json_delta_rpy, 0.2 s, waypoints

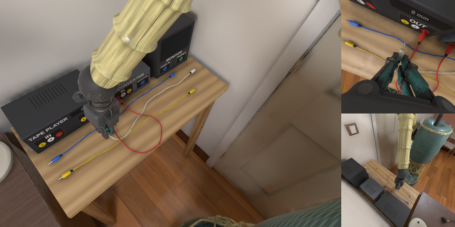R 660 49 72, 8 7 -99, 12 -99 -6, 10. Camera 326 152 679, 34 -42 -84, -68 -73 9

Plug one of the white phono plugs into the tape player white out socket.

{"arm": {"position": {"x": 3.3, "y": -3.2, "z": -15.5}, "rotation": {"roll": -2.4, "pitch": 3.3, "yaw": -4.9}, "grip": 0.00}}
